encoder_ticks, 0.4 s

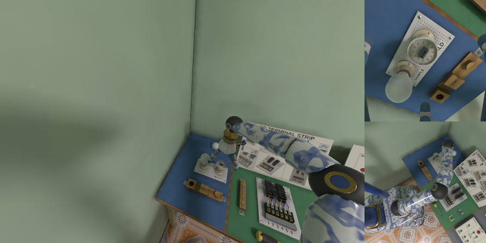R joints 5 51 67 84 132 -77 48, 492 289 139, 0 -1 -100, -95 -30 0, 142, tips 0 -81 147, 70 41 147, -70 41 147. Torso joints 484. Base. Camera 9 205 724, 63 50 -59, 62 -78 0
2103,2632,2809,3000,3552,1177,2592,142,0,-81,147,70,41,147,-70,41,147,484,0,0,2048

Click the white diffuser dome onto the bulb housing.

2087,2646,2805,2965,3533,1186,2564,124,0,-69,147,61,35,147,-60,35,147,484,0,0,2048
